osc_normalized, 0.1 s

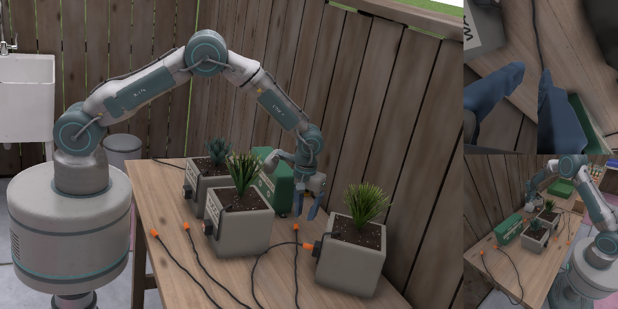R 592 -348 916, 10 -1 -99, -38 92 -5, 27. Base. Camera -329 -1190 1646, 54 73 -42, 83 -55 12

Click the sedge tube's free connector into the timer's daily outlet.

[0.025, 0.046, -0.047, 0.052, 0.078, 0.170, 0.40, 0.000, 0.000, 0.000]
